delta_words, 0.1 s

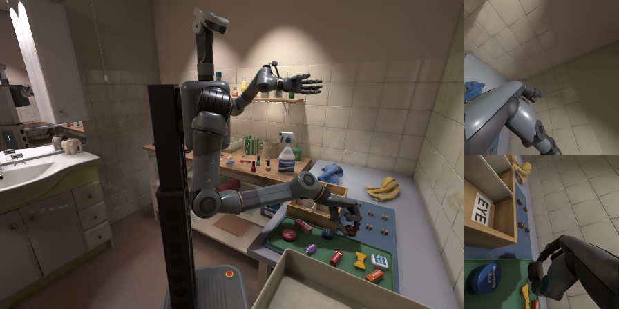R 405 468 595, 31 80 -52, 95 -23 21, 19, tips 16 21 123, 26 69 125, 6 44 68, -13 41 60. L 366 -16 1001, 70 -14 -70, -71 -30 -64, 96, tips 17 13 122, 29 -106 123, 6 -107 125, -18 -107 121. Base. Camera 552, 0 32 95, 100 1 0

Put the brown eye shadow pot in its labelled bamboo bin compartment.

R left 2 up 28 away 34 tipaway 2 ccw 4 tipleft 1 close 15t501508499i499493499m500500498r500500499 L right 0 B500500500
